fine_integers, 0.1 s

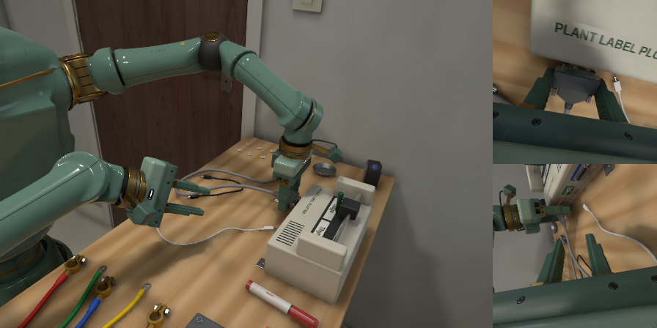R 519 218 912, 40 80 -44, 7 -51 -86, 30. L 598 426 844, 0 0 -100, 16 -99 0, 54. Camera 901 -163 1301, -51 70 -49, 79 61 5
51871,21832,91162,-20545,1680,-4715,3037,59766,42592,84361,-31293,-2471,2,5393

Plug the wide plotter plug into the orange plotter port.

51878,21822,91151,-20545,1681,-4714,3037,60273,42646,84383,-31292,-2458,7,4394
